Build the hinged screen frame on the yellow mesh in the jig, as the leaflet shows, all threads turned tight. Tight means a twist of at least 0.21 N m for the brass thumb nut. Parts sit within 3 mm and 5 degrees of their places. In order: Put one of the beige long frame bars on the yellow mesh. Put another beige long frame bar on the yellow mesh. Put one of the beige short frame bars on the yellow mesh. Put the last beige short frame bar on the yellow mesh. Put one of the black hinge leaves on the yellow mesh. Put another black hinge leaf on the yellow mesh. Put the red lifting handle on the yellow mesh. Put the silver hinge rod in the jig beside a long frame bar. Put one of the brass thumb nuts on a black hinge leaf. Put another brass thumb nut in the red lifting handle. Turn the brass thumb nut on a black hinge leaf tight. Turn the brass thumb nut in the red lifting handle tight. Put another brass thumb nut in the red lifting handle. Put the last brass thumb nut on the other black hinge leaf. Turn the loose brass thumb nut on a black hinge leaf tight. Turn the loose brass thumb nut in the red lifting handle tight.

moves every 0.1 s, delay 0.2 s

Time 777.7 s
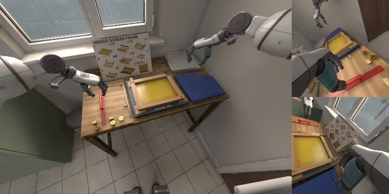C554 R580602396500600500418500557050t522523653i530593655m506593654e657536286 L428631350500600499404500472037t521471654i533413655m509414655e341549257 E492554

Lt500498500i500501500m500501500e501502501
Lt500498500
hold
L500502500
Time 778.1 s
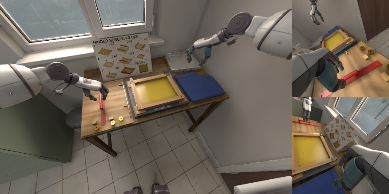C554 R580602396500600500418500557050t522523653i530593655m506593654e657536286 L427638349500600499404499473030t521468653i533418655m509417654e341551257 E492554

L499508500
L499516500
L499519500
L500517500
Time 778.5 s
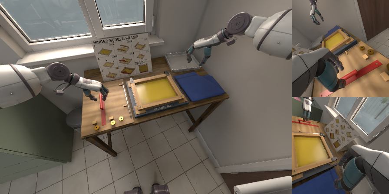C554 R580602396500600500418500557050t522523653i530593655m506593654e657536286 L427640349500600499404499473030t521467653i533417655m509417655e341552257 E492554

L500510500
hold
hold
Lt500499500i500503500m500502500
